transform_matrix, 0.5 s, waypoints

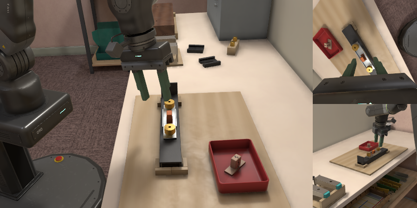R 640 -115 127, 20 -3 -98, -97 11 -21, 50. Camera 889 -666 482, -35 77 -53, 92 38 -6
matrix: -0.113 -0.973 0.203 0.640 -0.993 0.109 -0.034 -0.115 0.011 -0.205 -0.979 0.127; gripper: 0.050

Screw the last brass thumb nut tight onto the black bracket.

matrix: 0.001 -0.933 0.361 0.603 -0.998 -0.023 -0.056 -0.088 0.060 -0.360 -0.931 0.156
